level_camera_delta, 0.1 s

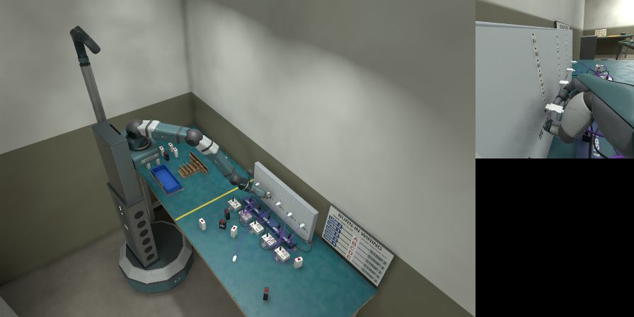R 205 1502 1430, 62 68 38, 57 -7 -82, 3, tips 15 34 106, 18 59 109, 6 45 62. Base. Camera 1617, 1 65 76, 100 -1 0

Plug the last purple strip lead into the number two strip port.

R504499504500499500497t506528481i507472478m500500500 B500500500
